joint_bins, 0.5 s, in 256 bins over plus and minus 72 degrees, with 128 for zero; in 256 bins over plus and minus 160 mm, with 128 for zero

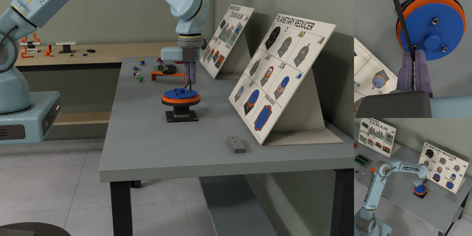R joints -11 44 -39 92 15 64 49, 601 -123 106, 0 0 -100, -97 26 0, 3. Torso joints 416. Camera 469 -1267 349, 8 95 -29, 100 -9 -2

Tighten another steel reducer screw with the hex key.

113 140 98 130 149 143 213 0 128
